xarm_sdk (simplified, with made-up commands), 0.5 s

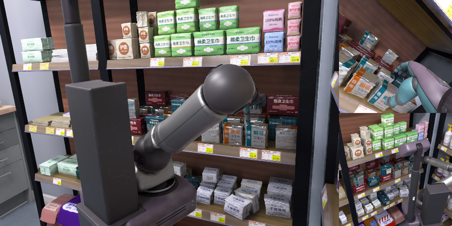R 534 -32 1036, 43 18 -88, 83 31 47, 79, tips 15 0 125, 21 94 126, 4 94 125, -12 95 122, -28 95 107. Base. Camera -391 -607 1330, 64 73 -25, 74 -67 -7
arm.set_servo_cartesian([534.5, -32.1, 1036.2, 152.2, -1.2, 110.9])
arm.set_gripper_position(701)
arm.move_thumb(14.9, 0.1, 124.7)
arm.move_index(21.0, 94.0, 125.6)
arm.move_middle(4.0, 94.3, 125.3)
arm.move_ring(-12.4, 94.5, 121.6)
arm.move_little(-28.1, 95.5, 106.7)
base.move(0.0, 0.0, 0.0)

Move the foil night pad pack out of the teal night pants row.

arm.set_servo_cartesian([547.1, -46.7, 1030.1, 151.0, -0.2, 110.1])
arm.set_gripper_position(698)
arm.move_thumb(14.7, 0.9, 124.4)
arm.move_index(21.0, 93.5, 125.5)
arm.move_middle(4.0, 94.1, 125.3)
arm.move_ring(-12.5, 94.6, 121.7)
arm.move_little(-28.1, 95.4, 107.0)
base.move(0.0, -0.1, 0.0)
